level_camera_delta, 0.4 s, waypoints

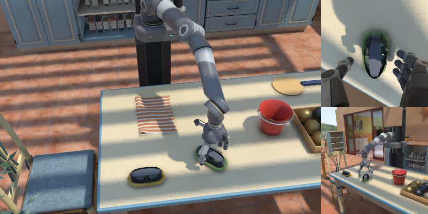R 211 1145 933, 1 100 -1, 67 0 74, 117, tips 0 -72 176, 30 69 178, 0 69 178, -30 69 178. Camera 1203, -1 68 74, 100 2 0

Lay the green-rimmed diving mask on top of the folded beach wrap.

R499524499500500500501t500500500i500501500m500501500r500500500
